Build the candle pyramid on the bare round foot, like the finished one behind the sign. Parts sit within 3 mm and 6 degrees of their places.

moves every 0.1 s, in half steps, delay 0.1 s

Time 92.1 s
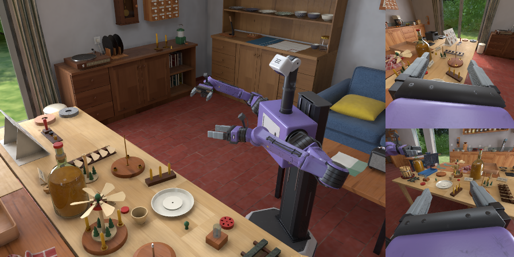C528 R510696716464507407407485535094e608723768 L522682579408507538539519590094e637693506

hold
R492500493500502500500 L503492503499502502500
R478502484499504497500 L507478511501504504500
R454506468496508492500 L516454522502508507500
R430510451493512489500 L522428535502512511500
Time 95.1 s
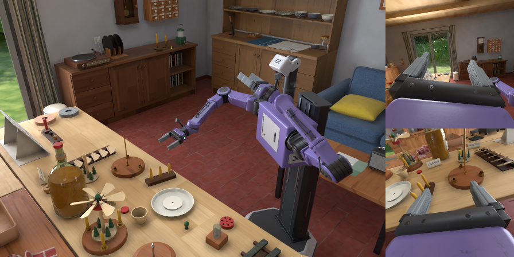C528 R455748657421527444442500582094e546707746 L559622599433466566560528575094e641686507

R491508490 B547502558
B551503562
R499500496 L501500498 B549503561
B542502552
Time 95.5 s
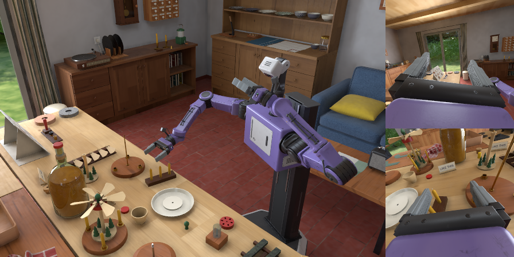C528 R435750618433528432429501570094e509707721 L547623579423466553546527584094e645687504

R504496501 B530501535
R503496505 B514500518
R504496508
R505494510499500502500 L509496511
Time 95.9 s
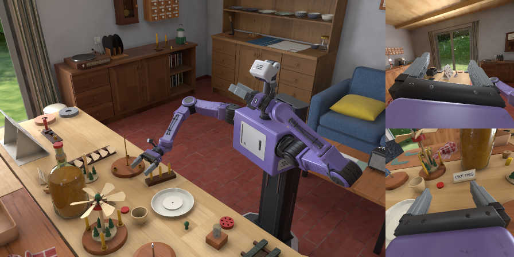C528 R428750596439528426423500564094e496707710 L543623567418466546539527588094e647687502

L504498506500500500500
R498502499
hold
L500500500
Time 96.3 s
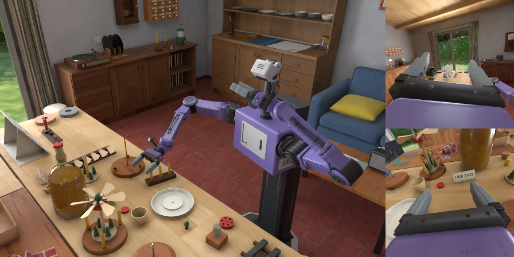C528 R428749597439527426423500564094e497707710 L544623569418466546539527588094e647687502

hold
hold
hold
hold
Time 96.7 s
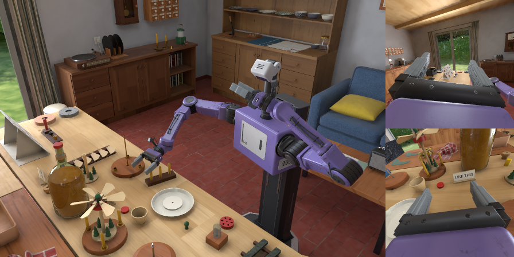C528 R429749598439527426423500564094e497707710 L544623569418466547539527588094e647687502

hold
hold
R510492497501506498500
R522482493501512496500
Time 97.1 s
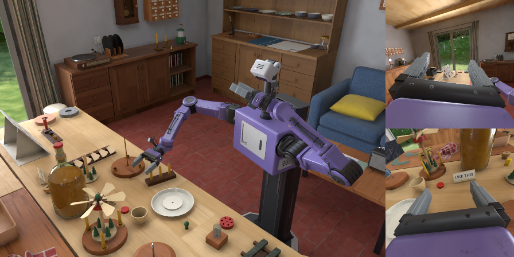C528 R429749598438527426423500564094e497707710 L544623569418466547539527588094e647687502

R541466486503522492500
R556458485504532489500
R568454487504540487500
R572458493505544485500
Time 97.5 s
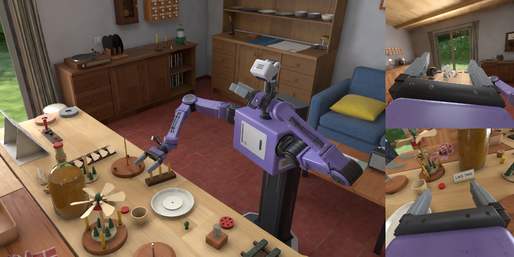C528 R435743595430531435433503574094e495701708 L544623569418466546539527588094e647687502

R572464499506546483500
R572470505506546483460
R571480514506546483460
R571488522506546483460
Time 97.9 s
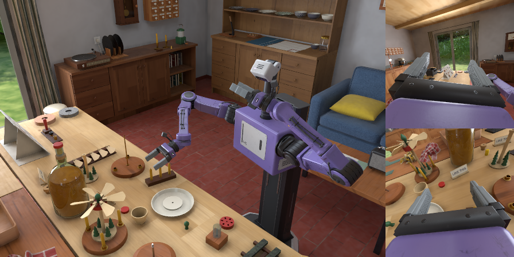C528 R448737595419540456455506589071e493694700 L544623569418466546539527588094e647687502

R566498531506548483478
R563508538506548483500
R562518548506548483500
R559528556505548485500
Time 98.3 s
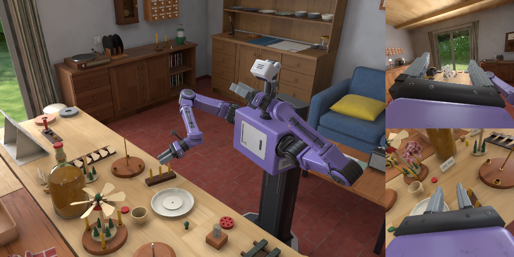C528 R459737601415549480481506598033e492687690 L544623569418466546539527588094e647687502

R557538564505548485500
R555544569506548483500
R549550574506546483500
R545550572505542485500
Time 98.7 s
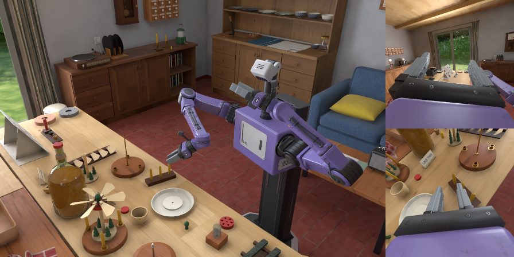C528 R469744611418557505508504600033e491684684 L544623569418466546539527588094e647687502

R534544560504532489500
R526532542503524492500
R513520523
R507510511
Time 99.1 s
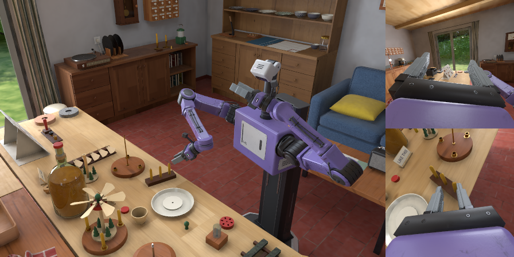C528 R475750621424562520526501597033e491685683 L544623569418466547539527588094e647687502

hold
hold
hold
R490512503500502500500
R481526506
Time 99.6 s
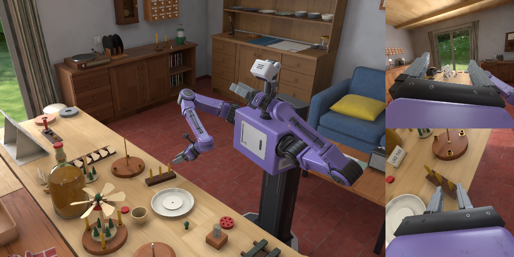C528 R475751622425562522528500596033e491685683 L544623569418466546539527588094e647687502

R469544511
R460554512500502500500
R462554512
R468546508
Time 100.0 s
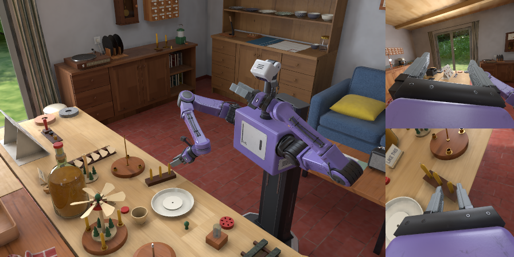C528 R470759623425562523529500596033e490690684 L544623569418466546539527588094e647687502

R477536507
R481528506
R488518504
hold
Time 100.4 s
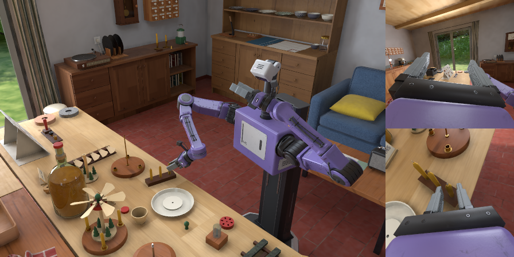C528 R466765625425562523529500596033e489694685 L544623569418466546539527588094e647687502

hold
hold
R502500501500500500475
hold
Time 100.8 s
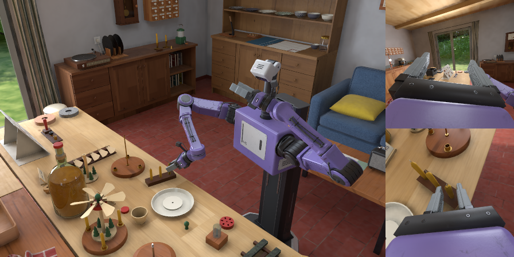C528 R465765625425562523529500596033e489694685 L544623569418466546539527588094e647687502

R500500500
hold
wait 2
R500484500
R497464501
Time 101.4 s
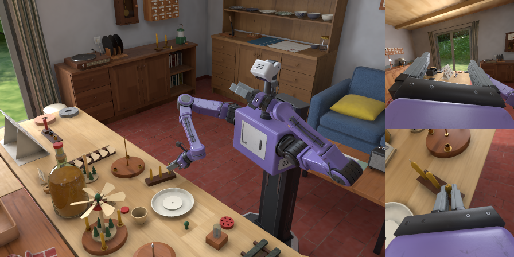C528 R465765625425562523529500596012e489694685 L544623569418466546539527588094e647687502

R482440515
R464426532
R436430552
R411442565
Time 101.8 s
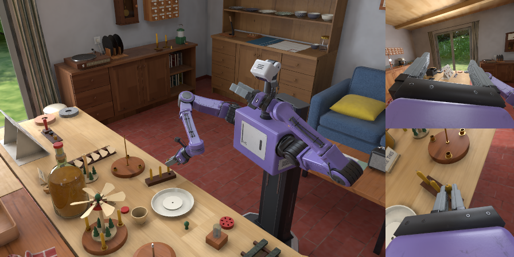C528 R462756628425562523529500596013e492689694 L544623569418466546539527588094e647687502

R390460564
R375472551
R367482531
R363490511
